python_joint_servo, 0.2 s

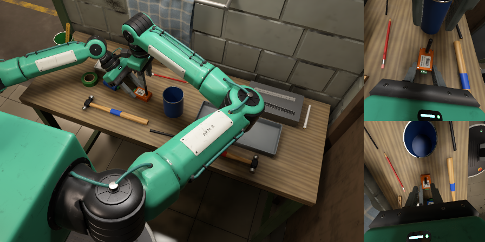R joints 75 28 -76 100 78 -99 167, 570 -85 117, 0 -1 -100, -99 13 0, 33. L joints 52 24 -64 89 87 -67 -50, 575 -35 18, -12 -66 -74, -98 18 0, 39. Torso joints 608. Base. Camera -38 -409 911, 51 16 -85, 31 -95 1
right.servo_j([1.304, 0.487, -1.331, 1.749, 1.353, -1.729, 2.916])
right.gripper.move(0.033)
left.servo_j([0.908, 0.416, -1.115, 1.549, 1.510, -1.172, -0.875])
left.gripper.move(0.039)
torso.move(0.608)
base.move(0.000, 0.000, 0.000)

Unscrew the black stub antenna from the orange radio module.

right.servo_j([1.283, 0.485, -1.363, 1.742, 1.327, -1.689, 2.916])
right.gripper.move(0.022)
left.servo_j([0.908, 0.416, -1.114, 1.550, 1.511, -1.172, -0.875])
left.gripper.move(0.029)
